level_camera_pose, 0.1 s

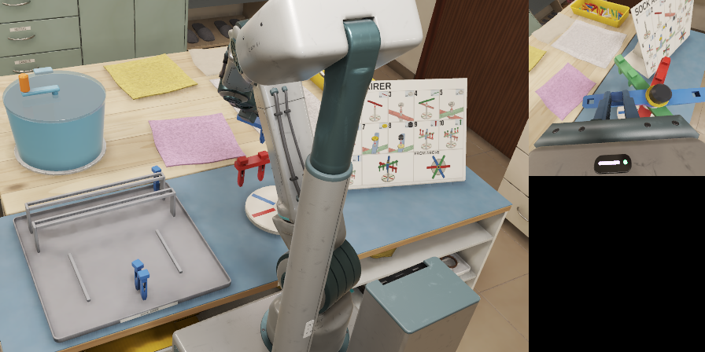R 85 803 1306, 33 70 63, 88 0 -47, 21. Base. Camera 1901, 6 60 80, 99 -10 0
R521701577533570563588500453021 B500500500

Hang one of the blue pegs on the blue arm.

R521703577533570563588500453000
